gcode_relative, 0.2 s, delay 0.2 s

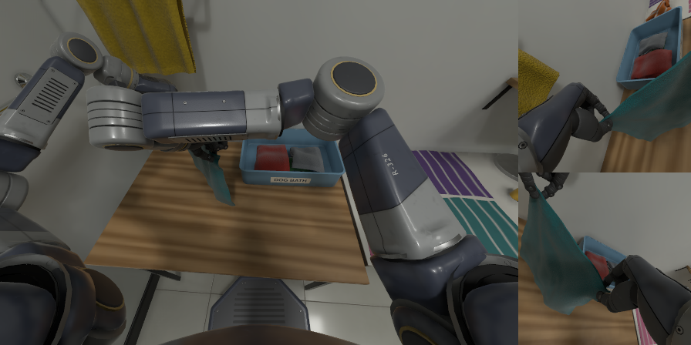R 421 124 284, 7 -11 -99, 91 -41 10, 0, tips 16 39 124, 17 56 125, 6 45 63, -10 43 56, -22 42 51. L 603 274 286, 12 -4 -99, -63 77 -10, 0, tips 15 -38 123, 16 -54 124, 7 -45 63, -10 -43 56, -22 -41 51. Base. Head 0 52. Camera 109 3 615, 61 0 -79, 0 -100 0

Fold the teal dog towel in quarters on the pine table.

G4 P0
